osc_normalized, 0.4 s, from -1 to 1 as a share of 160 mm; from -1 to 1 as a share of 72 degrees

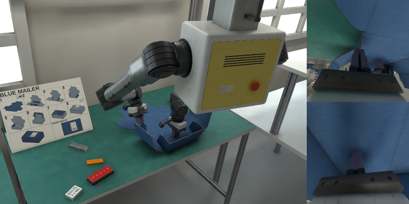R 359 -36 815, 0 0 -100, 96 30 0, 0. L 457 139 860, -40 -13 -91, 30 -95 0, 3. Base. Camera -767 589 1733, 80 -34 -49, -35 -93 7

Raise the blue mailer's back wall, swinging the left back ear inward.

[-0.001, 0.000, -0.023, 0.000, 0.000, 0.000, 1.00, -0.047, -0.029, 0.035, 0.013, -0.035, -0.001, 1.00, 0.000, 0.000, 0.000]
